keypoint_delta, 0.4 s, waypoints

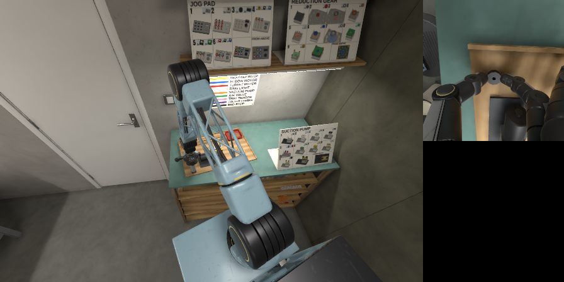R -133 1004 631, 0 100 0, -28 0 96, 21, tips 0 -22 176, 30 119 162, 0 22 178, -30 122 159. Camera 1917, 0 75 66, 100 0 0

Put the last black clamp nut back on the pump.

R500469499495500516504500486t500509497i500491507m500485494r500487510
